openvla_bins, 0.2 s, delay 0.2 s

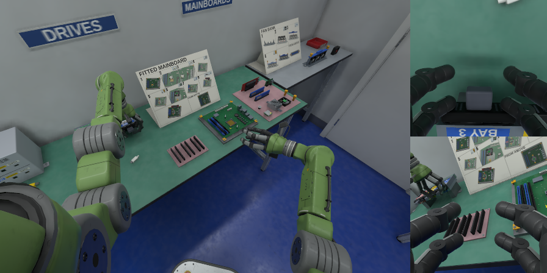R 171 -7 727, -79 -31 52, 59 -18 79, 34, tips 19 -25 147, 18 25 147, -18 25 146, -18 -25 147. L -351 -30 852, 0 65 76, -81 44 -38, 48, tips 19 32 147, 18 -32 147, -18 -32 147, -18 33 147. Base. Camera 1566, 0 -65 -76

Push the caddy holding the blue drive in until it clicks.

129 128 128 128 128 128 69 128 128 128 128 128 128 128 128 128 128 128 128 126 126 130 128 128 128 97 128 128 128 128 128 128 128 128 128 128 128 128 128 128 128
